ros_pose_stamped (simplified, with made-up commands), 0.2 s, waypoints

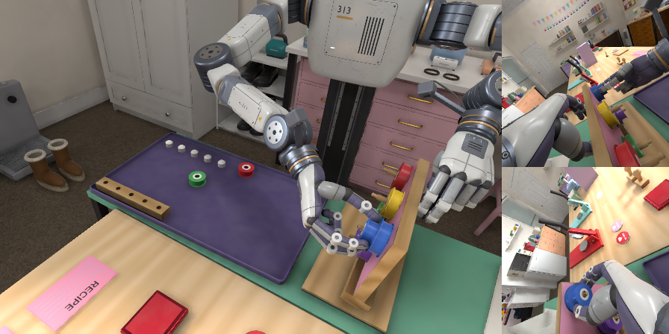R 685 153 155, 9 99 -12, 87 -14 -48, 35, tips 15 21 125, 24 71 126, 6 71 125, -10 43 56, -22 42 51. L 587 237 162, 28 -16 -95, -96 4 -29, 46, tips 15 -16 124, 23 -77 125, 7 -77 125, -10 -40 66, -21 -39 59. Base. Camera 1086 122 535, -73 -31 -60, -43 90 6
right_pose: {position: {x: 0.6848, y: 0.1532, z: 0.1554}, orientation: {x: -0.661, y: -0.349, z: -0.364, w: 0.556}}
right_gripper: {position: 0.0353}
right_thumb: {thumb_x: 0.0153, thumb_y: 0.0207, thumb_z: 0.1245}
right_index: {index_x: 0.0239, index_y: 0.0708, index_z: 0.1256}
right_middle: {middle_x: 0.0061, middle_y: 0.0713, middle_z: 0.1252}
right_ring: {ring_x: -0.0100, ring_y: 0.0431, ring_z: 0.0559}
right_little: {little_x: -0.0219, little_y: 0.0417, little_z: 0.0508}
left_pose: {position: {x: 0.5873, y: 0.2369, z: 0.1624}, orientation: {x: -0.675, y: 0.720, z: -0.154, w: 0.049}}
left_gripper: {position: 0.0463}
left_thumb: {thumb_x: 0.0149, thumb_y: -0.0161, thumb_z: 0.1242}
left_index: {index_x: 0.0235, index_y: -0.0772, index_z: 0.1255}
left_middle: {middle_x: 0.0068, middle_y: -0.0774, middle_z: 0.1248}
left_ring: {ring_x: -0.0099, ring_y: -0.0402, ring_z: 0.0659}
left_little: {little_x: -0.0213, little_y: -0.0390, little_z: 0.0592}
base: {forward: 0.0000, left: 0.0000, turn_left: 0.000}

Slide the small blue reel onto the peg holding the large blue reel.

right_pose: {position: {x: 0.6845, y: 0.1540, z: 0.1554}, orientation: {x: -0.661, y: -0.349, z: -0.364, w: 0.556}}
right_gripper: {position: 0.0371}
right_thumb: {thumb_x: 0.0153, thumb_y: 0.0187, thumb_z: 0.1245}
right_index: {index_x: 0.0239, index_y: 0.0734, index_z: 0.1256}
right_middle: {middle_x: 0.0061, middle_y: 0.0739, middle_z: 0.1253}
right_ring: {ring_x: -0.0102, ring_y: 0.0434, ring_z: 0.0557}
right_little: {little_x: -0.0216, little_y: 0.0417, little_z: 0.0508}
left_pose: {position: {x: 0.5871, y: 0.2364, z: 0.1624}, orientation: {x: -0.674, y: 0.721, z: -0.154, w: 0.049}}
left_gripper: {position: 0.0461}
left_thumb: {thumb_x: 0.0151, thumb_y: -0.0154, thumb_z: 0.1246}
left_index: {index_x: 0.0239, index_y: -0.0772, index_z: 0.1255}
left_middle: {middle_x: 0.0069, middle_y: -0.0773, middle_z: 0.1248}
left_ring: {ring_x: -0.0099, ring_y: -0.0398, ring_z: 0.0662}
left_little: {little_x: -0.0211, little_y: -0.0391, little_z: 0.0585}
base: {forward: 0.0000, left: 0.0002, turn_left: 0.000}
